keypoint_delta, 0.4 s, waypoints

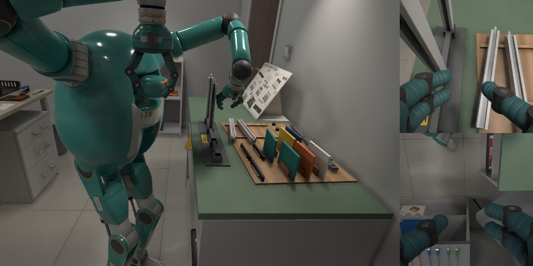R -104 146 580, 0 100 0, 99 0 11, 39, tips 0 -29 146, 12 28 147, -12 28 147. L 143 311 1041, -8 77 64, 99 1 10, 33, tips 0 25 146, 12 -24 147, -12 -24 147. Base. Camera 482, 3 40 92, 100 -6 0

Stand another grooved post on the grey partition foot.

R500500500t500500500i500500500m500500500 L558507591512551395503550394t500500500i500500500m500500500 B500500500
